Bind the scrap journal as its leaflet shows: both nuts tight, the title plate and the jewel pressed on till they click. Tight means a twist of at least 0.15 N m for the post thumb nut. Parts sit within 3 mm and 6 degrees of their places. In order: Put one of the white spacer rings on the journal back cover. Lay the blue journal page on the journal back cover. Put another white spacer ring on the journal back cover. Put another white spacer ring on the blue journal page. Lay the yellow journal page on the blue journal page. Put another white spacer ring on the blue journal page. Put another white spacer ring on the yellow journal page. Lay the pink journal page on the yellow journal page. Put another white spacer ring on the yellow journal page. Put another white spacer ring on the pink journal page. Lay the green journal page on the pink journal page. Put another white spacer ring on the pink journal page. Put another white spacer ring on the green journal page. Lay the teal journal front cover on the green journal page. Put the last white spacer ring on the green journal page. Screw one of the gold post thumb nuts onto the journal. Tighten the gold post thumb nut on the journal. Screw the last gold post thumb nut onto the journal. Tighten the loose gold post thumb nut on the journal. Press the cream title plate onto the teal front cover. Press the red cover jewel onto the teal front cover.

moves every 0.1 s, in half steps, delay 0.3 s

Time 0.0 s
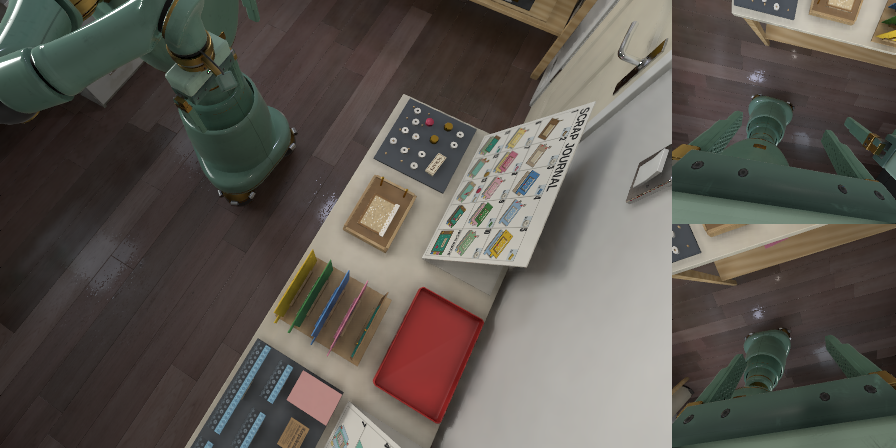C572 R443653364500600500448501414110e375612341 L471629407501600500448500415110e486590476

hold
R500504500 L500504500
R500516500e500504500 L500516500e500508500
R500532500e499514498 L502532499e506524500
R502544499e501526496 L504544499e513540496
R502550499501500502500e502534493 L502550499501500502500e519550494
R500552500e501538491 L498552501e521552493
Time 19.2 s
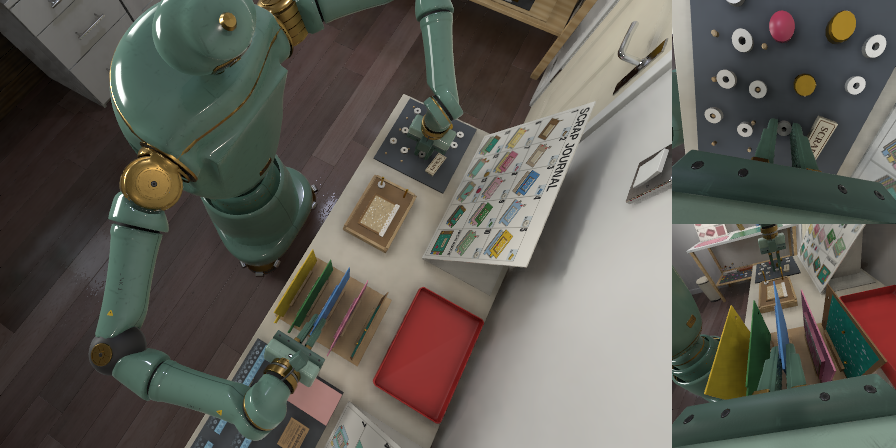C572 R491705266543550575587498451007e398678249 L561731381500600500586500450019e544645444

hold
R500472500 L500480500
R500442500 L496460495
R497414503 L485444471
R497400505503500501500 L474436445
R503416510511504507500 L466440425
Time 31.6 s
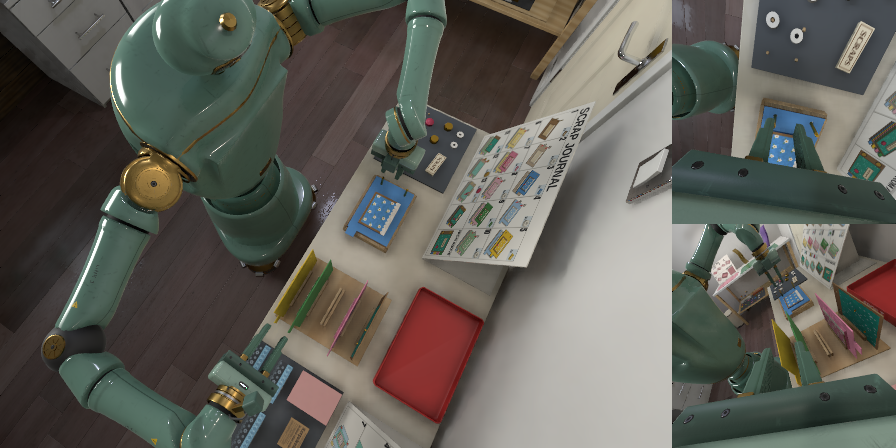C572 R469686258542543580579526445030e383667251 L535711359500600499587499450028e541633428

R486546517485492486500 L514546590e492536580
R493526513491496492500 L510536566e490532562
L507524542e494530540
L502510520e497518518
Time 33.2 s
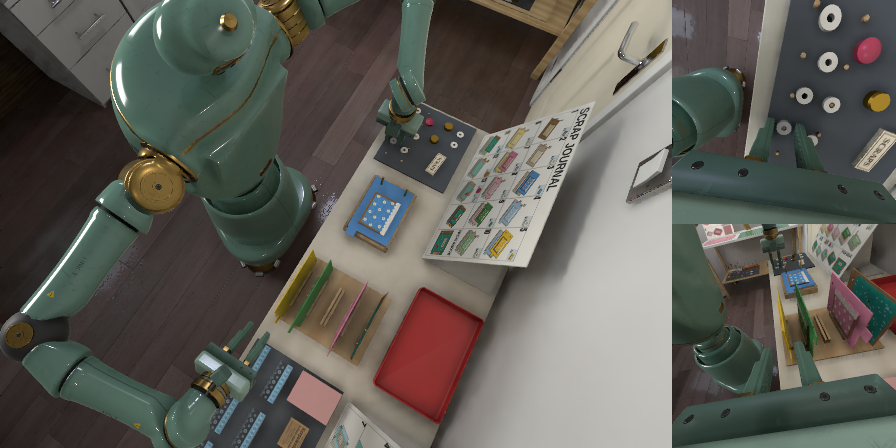C572 R459700260544550575587497450030e373659256 L541731391500600500587500450028e541647457

hold
hold
hold
hold
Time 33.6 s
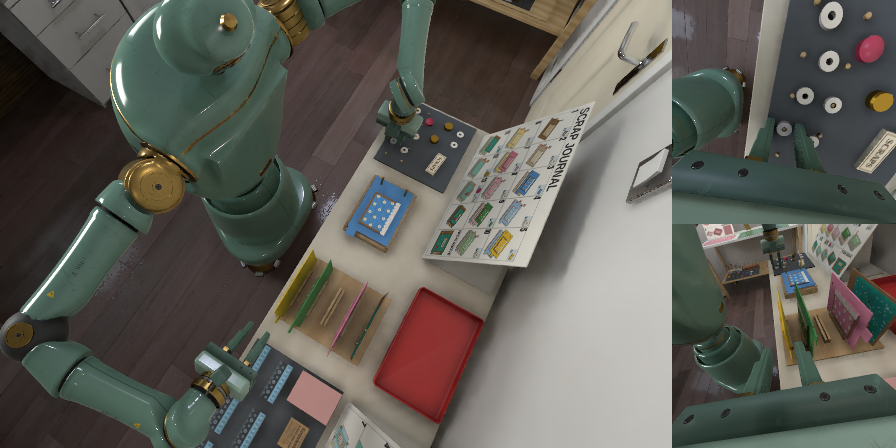C572 R459700260544550575587497450030e373659256 L540731391500600500586500450018e541647457

hold
L500480500
L498460494
L490446469
L483438440
L477442419
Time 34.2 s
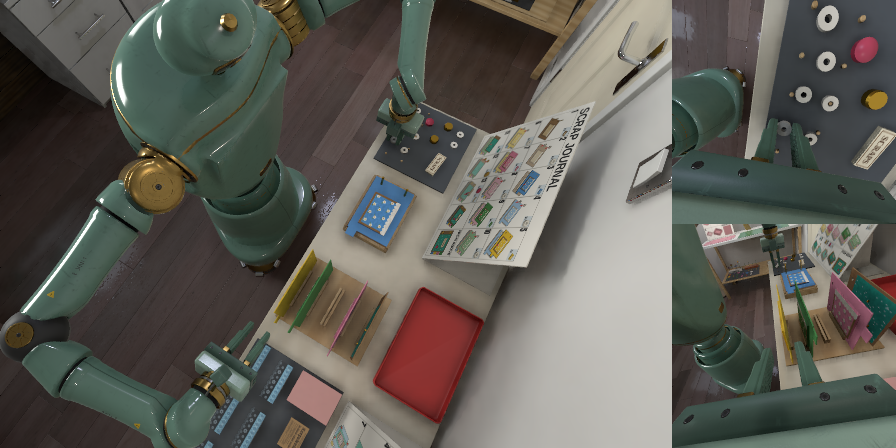C572 R459700260544550575587497450030e373659256 L541728391500600500586500449019e540646458

L473452408
L472462404
L474472405
L478486425
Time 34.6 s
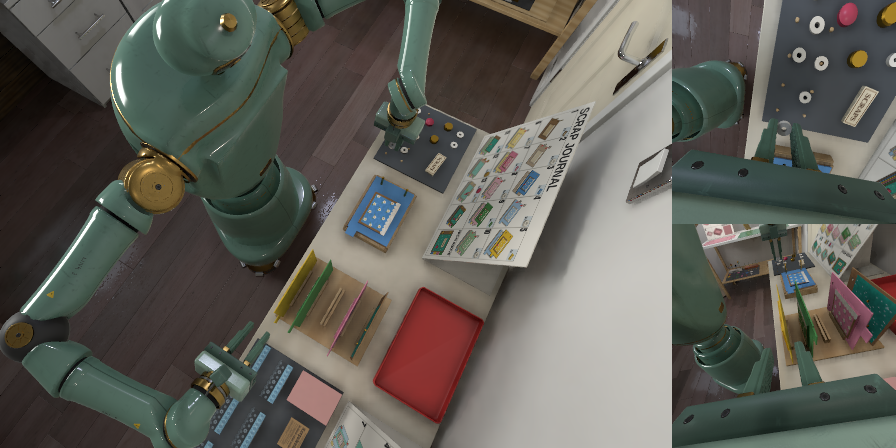C572 R459700260544550575587497450030e373659256 L537716377500600501586500450019e542640448

L486498450
L495502477
hold
hold
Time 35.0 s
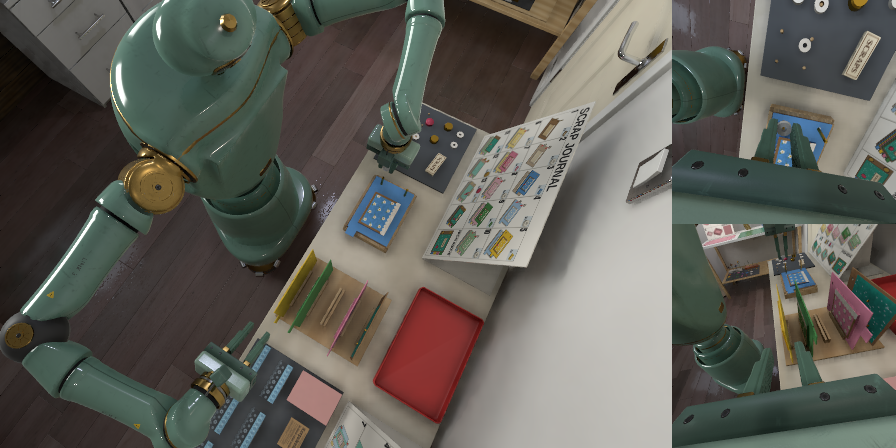C572 R459700260544550575587497450030e373659256 L532711359500600501586500450019e543636428

hold
L494506495500498500500
L491514490
L493514492
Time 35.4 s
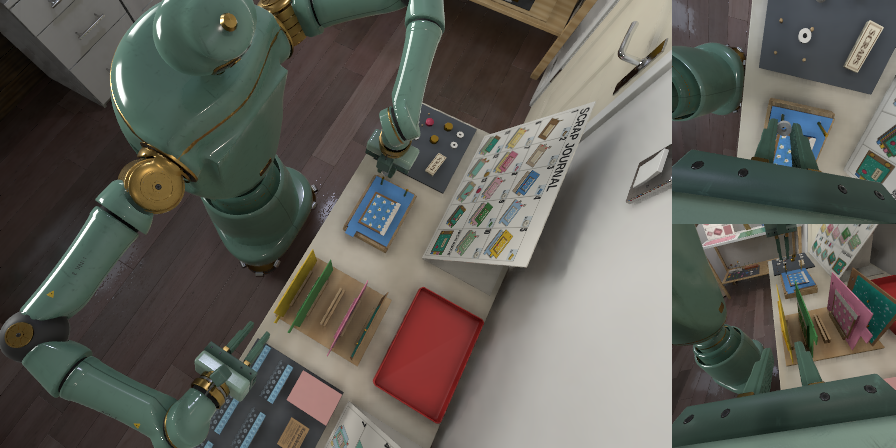C572 R459700260544550575587497450030e373659256 L532711357500600500586500450019e543637425

L499512498
L501514502
L499518503
L498528501
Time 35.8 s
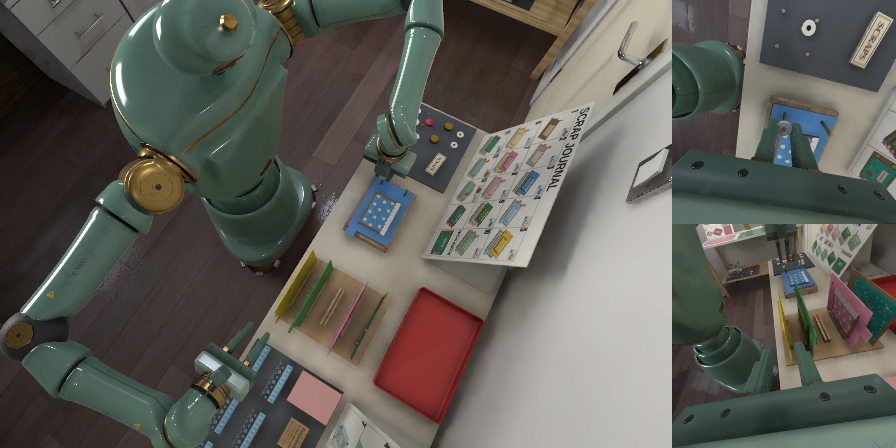C572 R459700260544550575587497450030e373659256 L530714355500600501587500450019e543638423

L500534500e503516491
L500536500e504516492
L498534501500500500515e505518494
L499520503500500500505e502508499
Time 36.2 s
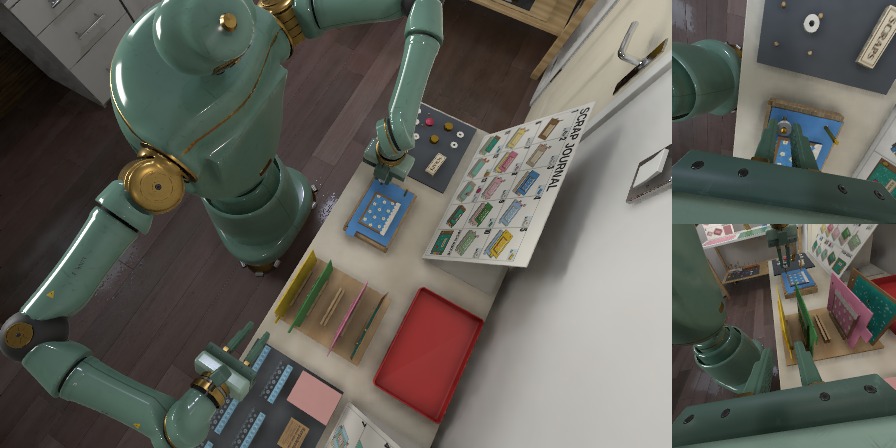C572 R459700260544550575587497450030e373659256 L530719355500600501587500450019e544641422

hold
L500500500
hold
hold
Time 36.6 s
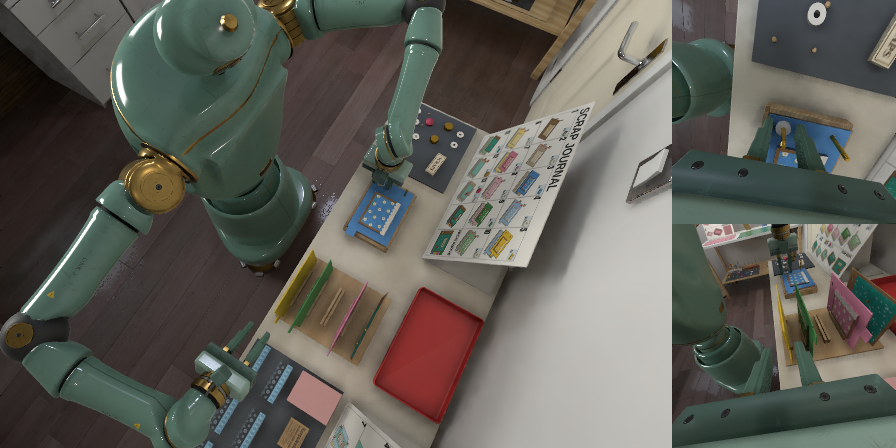C572 R459700260544550575587497450030e373659256 L531725355500600501587500450024e544644421

hold
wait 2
R515514522 L506482513
R532530547500498500500 L516466531500500500504
R540542567 L533472557500502500500
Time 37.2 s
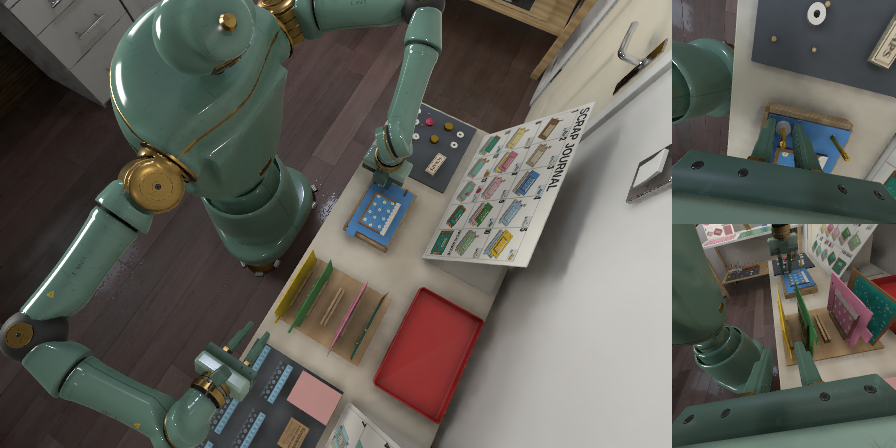C572 R459700260544550575587497450030e373659256 L531725355500600501587500450024e544644421

R542548573 L549488581500506500500
R533536557 L559504593500508500500
R519518534500500500470 L558516589500510500500
R507508517 L546524572500510500500
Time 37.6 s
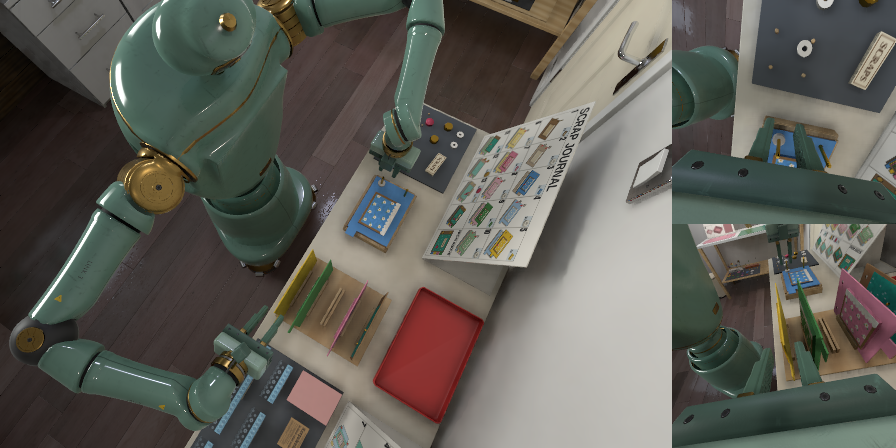C572 R466708271543550575587497452030e375662255 L536720365500600500586500449028e544641429

R501502504 L531526553
L517516528502502499500
L505504509
hold
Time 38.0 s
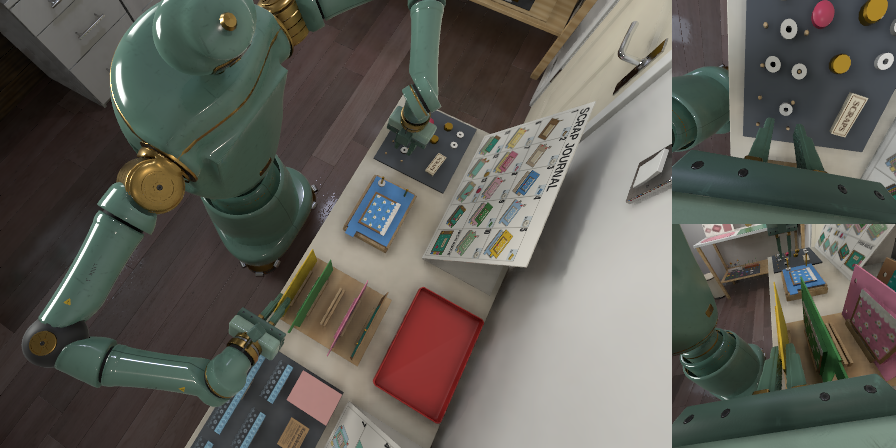C572 R470712278543550575587497452007e378665254 L547724382500600499583500444028e543643448

hold
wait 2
R500488500 L499512498
R498474501 L499526498499502498500
R498466501 L497526499
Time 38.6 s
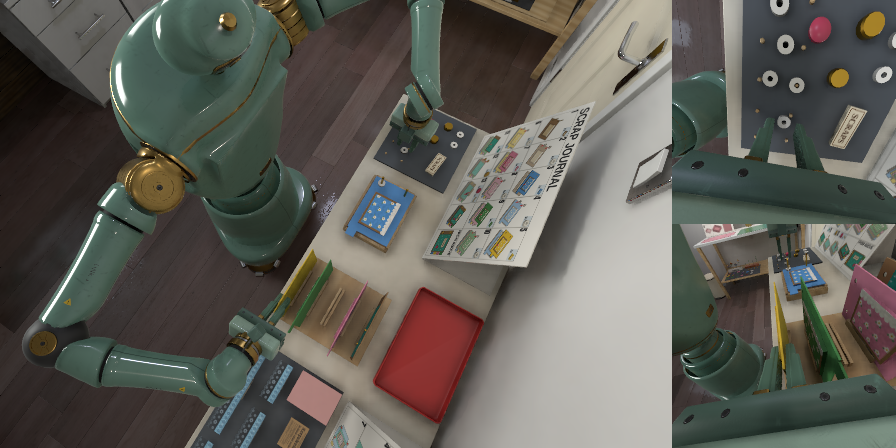C572 R470712278543549575588497452007e378665253 L548725384500600500582500443028e542644451

R499468503 L498520501
R501482502
R500494500 L500502500
hold
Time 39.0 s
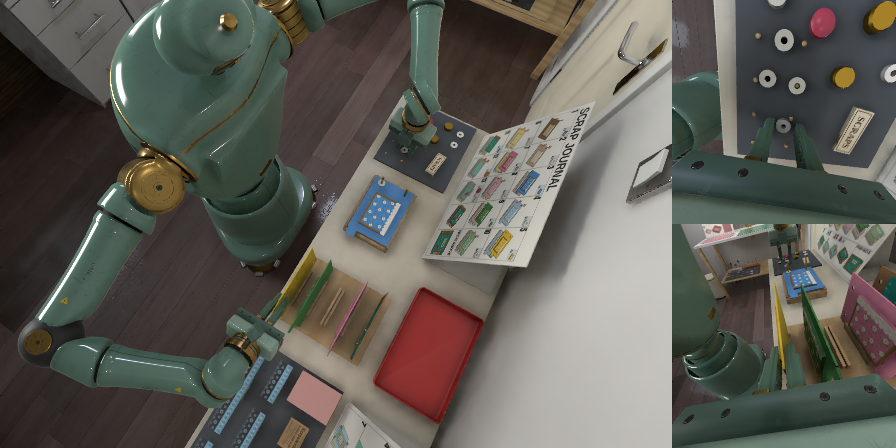C572 R470707278543550575587497451007e377664254 L548730384500600500582500442028e543646450

L498498501500500500484
hold
hold
L500500500
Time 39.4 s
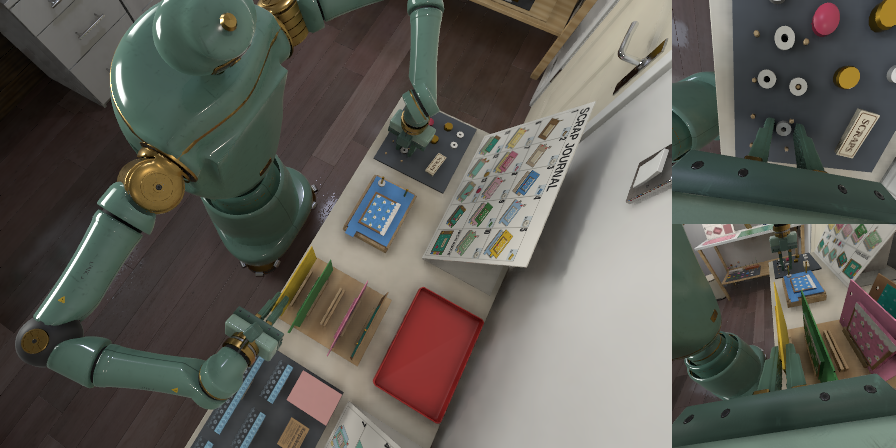C572 R470705278543550575587497452007e377663254 L548731384501600500582500442028e543647450

L500500500500500500493
L500500500500500500504
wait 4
R498470501 L498480501
R499436503 L498460494
R499412503 L497444470500498500500
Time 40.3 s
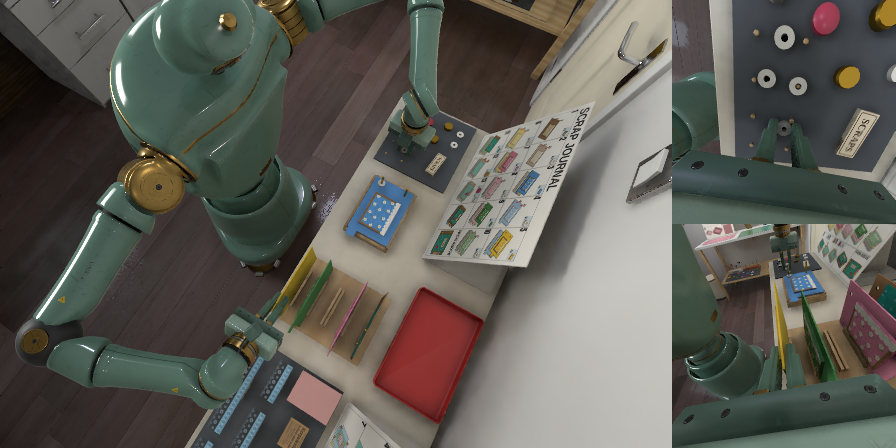C572 R470705278543550575587497452007e377663254 L548731384500600500582500442019e543647449

R503400501503502501500 L495436439500494500500
R513416507511504509500 L494440416500494500500e502462422
R525440513520508517500 L495450405500494500500
R534468514524510522500 L495462399498492501500
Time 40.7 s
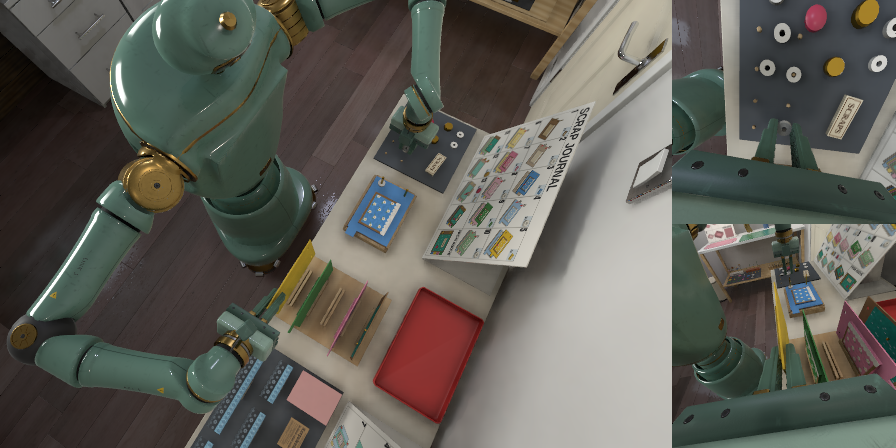C572 R470690278543550575587497451007e375661255 L548722379501600500583499444019e543643448

R535492516524512524500e538522486 L493472404498492501500
R535502518525512526500 L493486425
R533502517522512524500 L496496449498498501500
R521502512513508515500 L499502477
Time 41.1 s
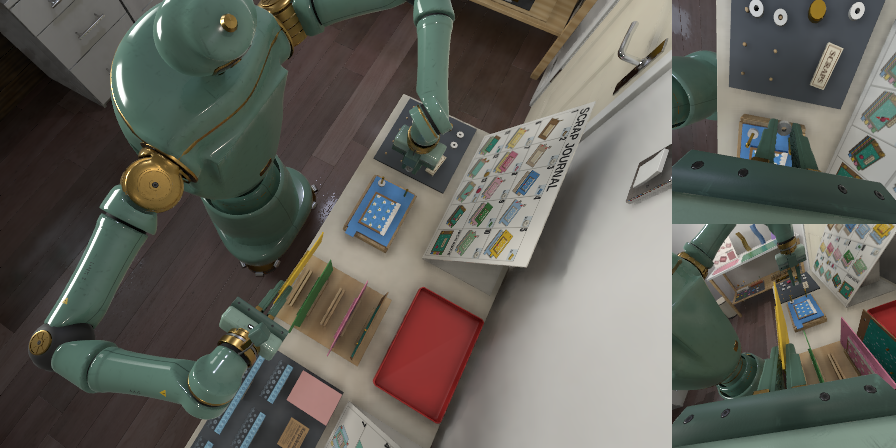C572 R476680280541546579583517447007e381665252 L547712358500600501586500448019e543637429

hold
L498498501499500498500
hold
L500502500
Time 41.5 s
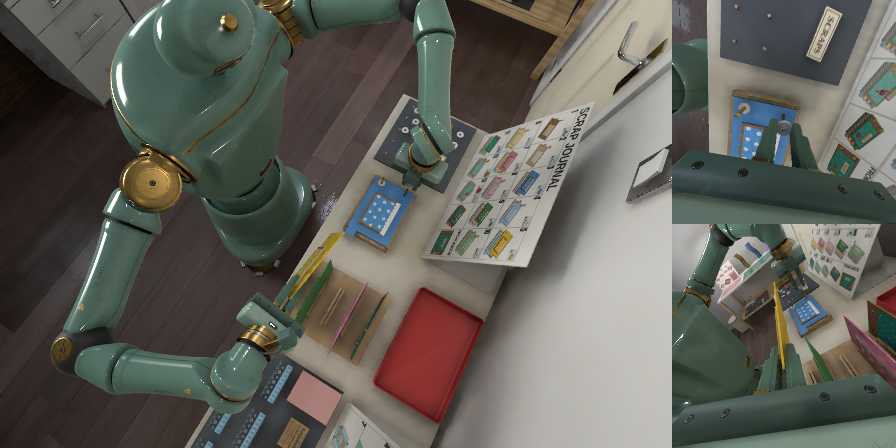C572 R482680283540542582575536445007e388669250 L547711348499600500587501450019e542637418

L499508496
L495514491
L496514493
L497512499
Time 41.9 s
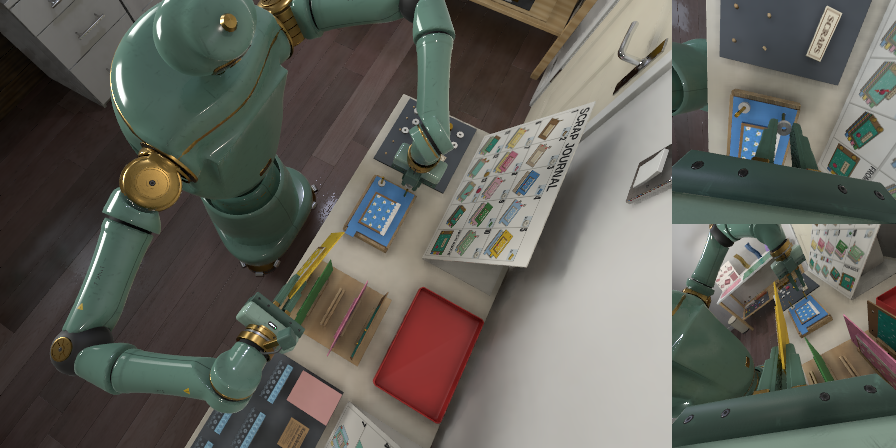C572 R481680283541542581575536444007e388668250 L546711348500600500587500450019e542637417

L498514501
L498518501
L500526500
L500534500
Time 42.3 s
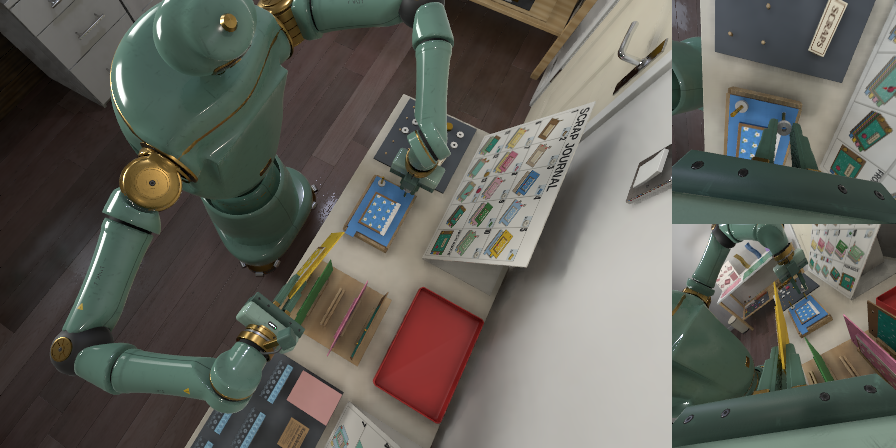C572 R481680283541542581575536444007e388668250 L546714347500600500587500450019e542639416

L499538503
L498534501500498500515
L500520500500500500505
hold
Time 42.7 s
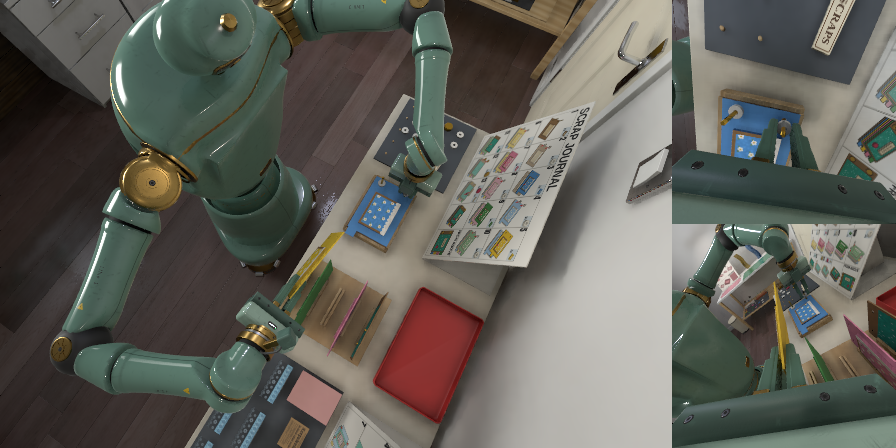C572 R481680283541542581575536444007e388668250 L546721347500600500587500450019e543643415

hold
hold
hold
hold
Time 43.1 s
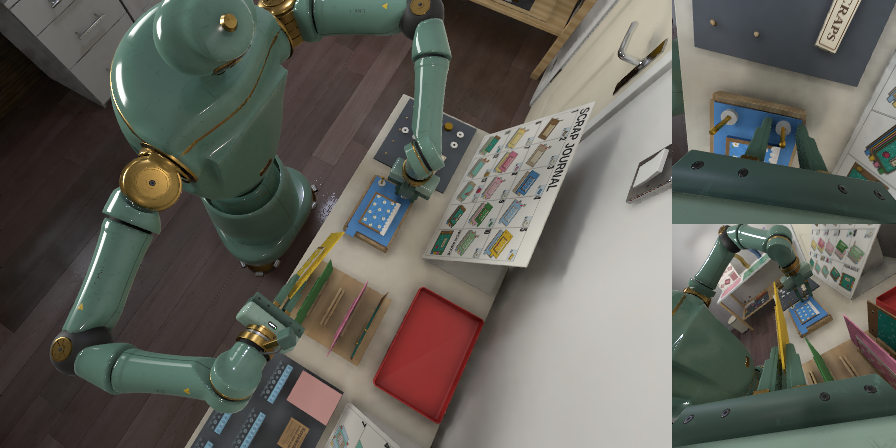C572 R481680283541542581575536444007e388668250 L546725347500600501587500450034e543646414

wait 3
R506500505505502503500 L498482501
R513500507509504508500 L498460501
R523502512516506516500 L498432501
R530504516522510522500 L497408499499500498508
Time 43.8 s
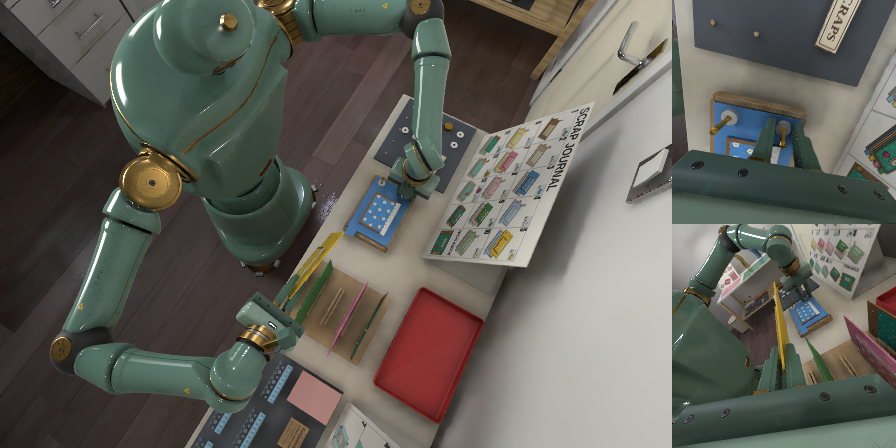C572 R481680283541542581575536444007e388668250 L546725347500600500587500450024e544646414

R535504516524512524500 L492398488497504497500
R537502518522512524500 L483400472494510494522
R537502518523512526500 L469412449490516488500
R536504516525512526500 L459426431484522484518
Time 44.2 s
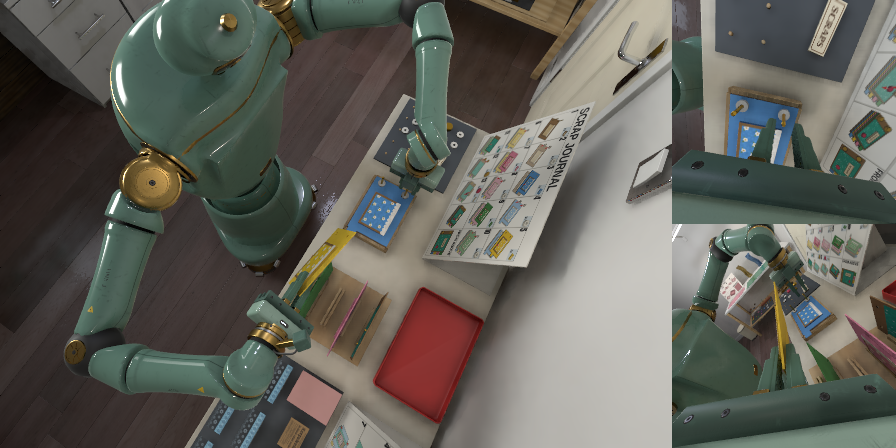C572 R486681286540537584567550446007e393672249 L546711346501600500587499450027e542638416

R536504516525514526500 L453432425483524480500
R537504518525514526500 L451436423481524481514
R537504518524512524500 L442446424481526481500
R534504514522510522500 L434460424482524483505
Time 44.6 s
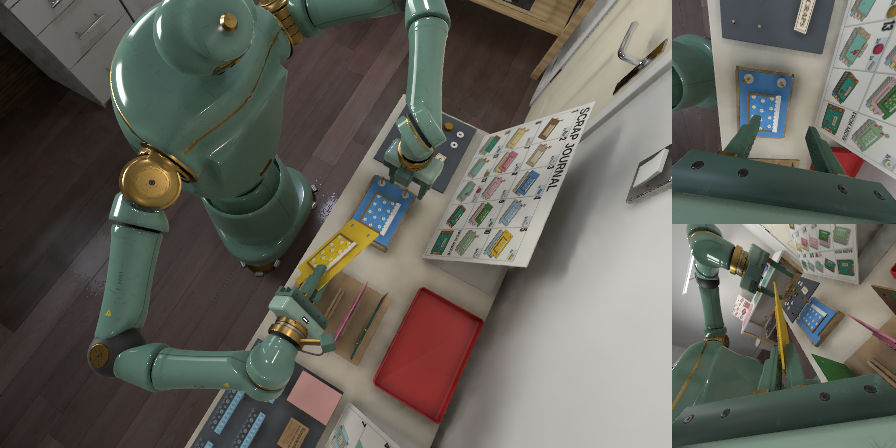C572 R495682289541530586550572452007e400676249 L540691336509599491579488441068e536627412

R524502509516508518500 L425480429484522484500
R515500508510506512500 L424494438487520485500
R508498504506504505500 L437502455488514489500
R501498502 L460502473492508494500
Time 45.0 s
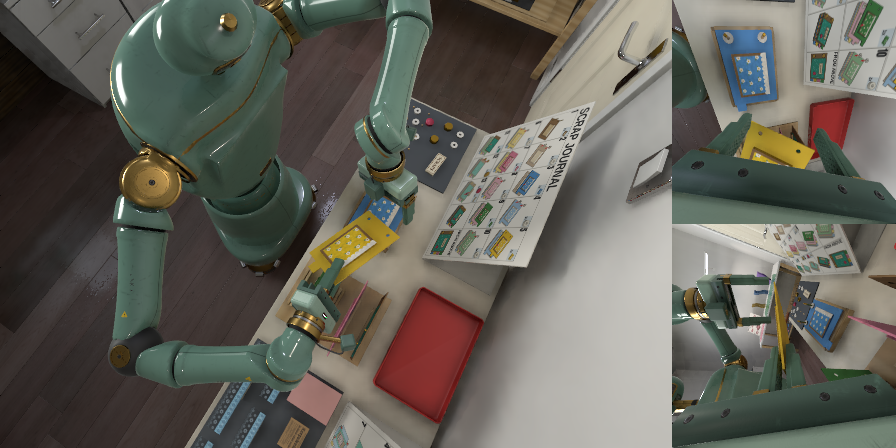C572 R503683293543522587530588463007e407680249 L527679318520595476564469430087e529621402

L482502489
L495500497498502501505
hold
L501498502500500500497
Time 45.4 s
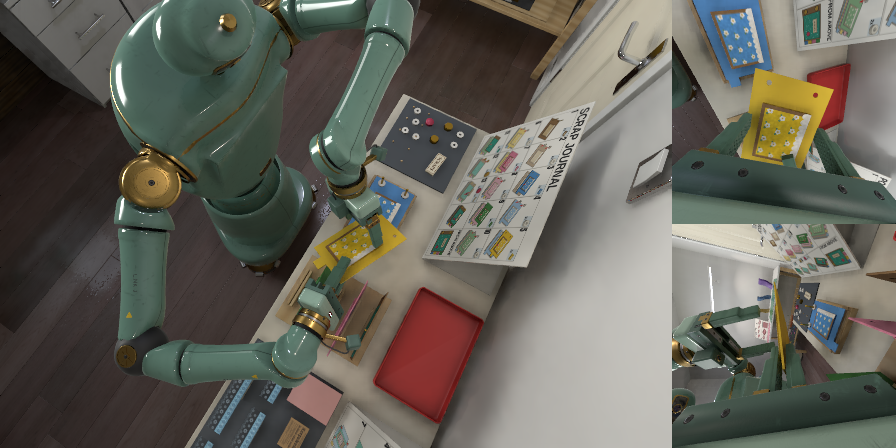C572 R505683294545520587524591466007e408680249 L514679308525591466553458426087e524620394

hold
hold
hold
hold
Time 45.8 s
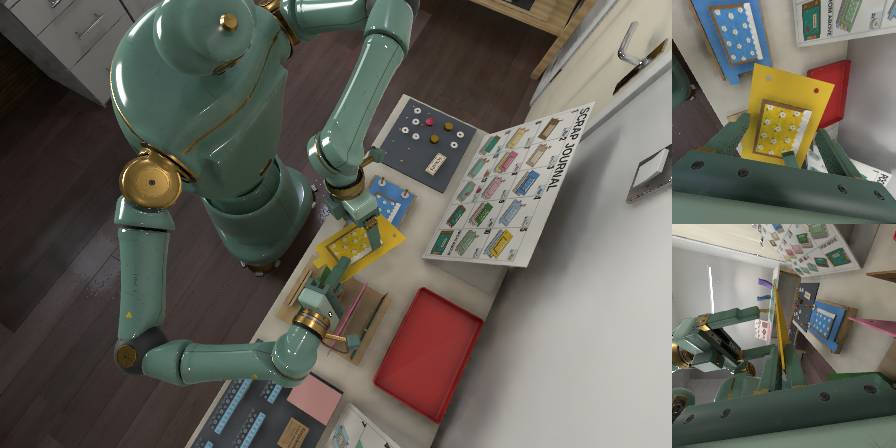C572 R505683294545520587524591466007e408680249 L514679307525591465552457426089e524621393

hold
R499498503
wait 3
L503514495499502498500
L508530491499504498500
L508530491
L506522492
L503510497
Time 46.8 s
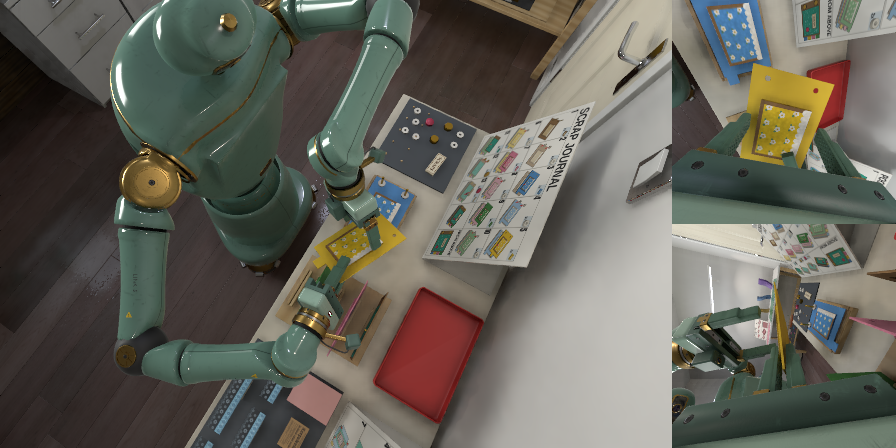C572 R505683294545520587524591466007e408680249 L514680307525590465551457426089e524621393

L500502500
L499500503499500498478
hold
hold
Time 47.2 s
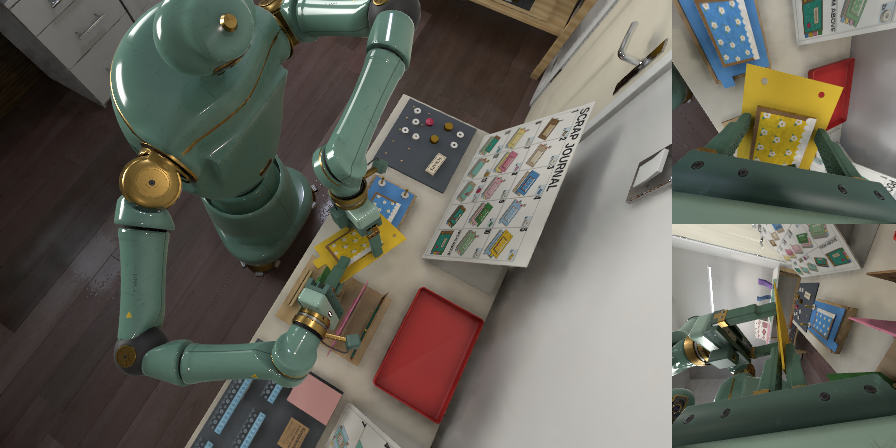C572 R505683294545520587524591466007e408680249 L515685305525590465550457425089e525624391

hold
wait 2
R498498501500500500523
hold
hold
